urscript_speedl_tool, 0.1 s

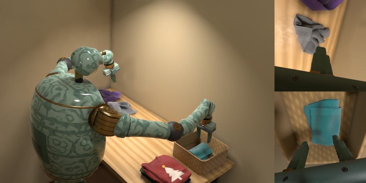R 425 903 1366, 10 99 9, -74 1 67, 54. L -117 813 1916, 25 94 22, 78 -33 53, 0. Base. Camera 1041, 2 42 91, 100 -6 0

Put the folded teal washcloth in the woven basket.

speedl(in_tool([-0.005, 0.001, 0.141, -0.02, -0.08, 0.32]), a=5) # right
rq_move(130) # right
speedl(in_tool([0.000, 0.000, 0.000, 0.00, 0.00, 0.00]), a=5) # left
rq_move(254) # left
set_base([0.000, 0.000, 0.00])
